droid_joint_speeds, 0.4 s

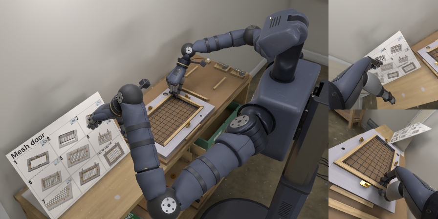R joints 77 50 -92 87 115 -54 -58, 539 -181 913, -1 2 -100, 13 99 2, 7, tips 15 35 124, 24 57 126, 6 58 125, -10 43 56, -22 42 51. L joints 55 70 -21 116 73 -97 32, 482 374 1168, 0 0 -100, -100 0 0, 96, tips 15 12 123, 21 -106 124, 4 -106 125, -13 -107 122, -28 -104 102. Torso joints 727. Base. Camera -81 951 1954, 39 -64 -66, -85 -52 0

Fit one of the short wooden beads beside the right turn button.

[0.00, 0.00, 0.00, -0.01, 0.00, 0.00, -0.01, 0.86, -0.005, -0.042, 0.010, 0.001, 0.028, 0.006, 0.002, 0.026, 0.008, 0.000, 0.000, 0.000, 0.000, 0.000, 0.000, 0.00, 0.00, 0.00, 0.00, 0.00, 0.00, 0.00, 0.00, 0.000, 0.000, 0.000, 0.000, 0.000, 0.000, 0.000, 0.000, 0.000, 0.000, 0.000, 0.000, 0.000, 0.000, 0.000, 0.000, 0.000, 0.000, 0.000]
